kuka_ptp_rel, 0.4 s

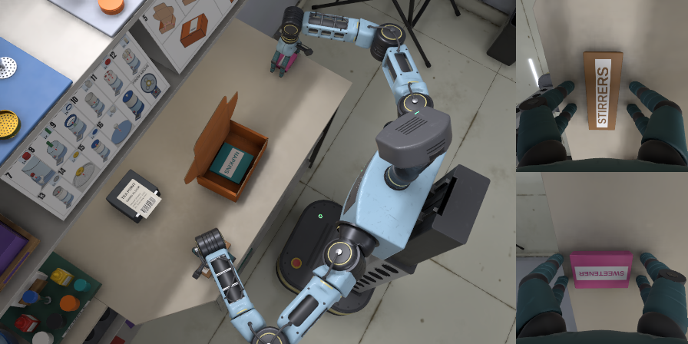R joints 69 58 -72 77 79 -88 -69, 530 -387 14, 0 0 -100, 5 100 0, 104, tips 18 -60 131, 19 60 131, -19 60 131, -19 -60 131. L joints 62 82 -73 117 81 -82 -148, 395 351 15, 0 0 -100, 100 -6 0, 74, tips 18 45 131, 19 -45 131, -19 -46 131, -19 46 131. Torso joints 679. Base. Camera 225 529 1491, 12 -31 -94, -88 -48 5

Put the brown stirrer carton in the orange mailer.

R: GRIP(103.6)
L: PTP_REL {A1 -0.02, A2 -0.02, A3 0.02, A4 -0.05, A5 0.01, A6 0.00, A7 -0.03}
L: GRIP(66.2)
L: SET_thumb({thumb_x 0.0, thumb_y -2.3, thumb_z -0.1})
L: SET_index({index_x 0.0, index_y 2.0, index_z 0.0})
L: SET_middle({middle_x 0.0, middle_y 3.5, middle_z 0.0})
L: SET_ring({ring_x 0.0, ring_y -2.9, ring_z -0.1})
